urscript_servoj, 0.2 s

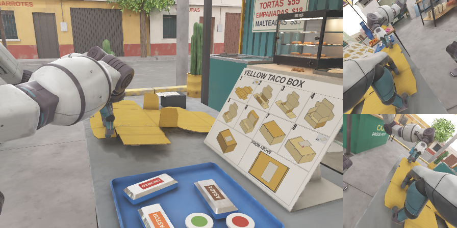R joints 58 55 -46 115 91 -65 -48, 558 -150 63, 1 10 -100, 2 100 10, 43, tips 25 9 144, 24 90 139, 9 54 92. L joints 44 39 -22 113 81 -86 -51, 565 154 64, 0 -10 -100, 0 100 -10, 44, tips 26 -7 144, 25 -88 138, 9 -55 93. Torso joints 460. Base. Camera 465 -1042 374, 33 90 -28, 94 -35 0
servoj([1.0177, 0.9529, -0.8087, 2.0074, 1.5796, -1.1290, -0.8368]) # right
rq_move(164) # right
set_thumb([0.025, 0.009, 0.144]) # right
set_index([0.024, 0.090, 0.139]) # right
set_middle([0.009, 0.054, 0.092]) # right
servoj([0.7762, 0.6773, -0.3817, 1.9771, 1.4118, -1.4992, -0.8908]) # left
rq_move(161) # left
set_thumb([0.026, -0.007, 0.144]) # left
set_index([0.025, -0.088, 0.138]) # left
set_middle([0.009, -0.055, 0.093]) # left
set_torso([0.460])
set_base([0.000, 0.000, 0.0000])

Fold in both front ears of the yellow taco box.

servoj([1.0232, 0.9295, -0.8172, 2.0163, 1.5725, -1.1206, -0.8208]) # right
rq_move(196) # right
set_thumb([0.020, 0.035, 0.130]) # right
set_index([0.022, 0.099, 0.141]) # right
set_middle([0.009, 0.054, 0.093]) # right
servoj([0.7805, 0.6578, -0.3985, 1.9860, 1.4063, -1.4892, -0.8771]) # left
rq_move(194) # left
set_thumb([0.021, -0.034, 0.130]) # left
set_index([0.023, -0.101, 0.141]) # left
set_base([0.000, 0.000, -0.0006])
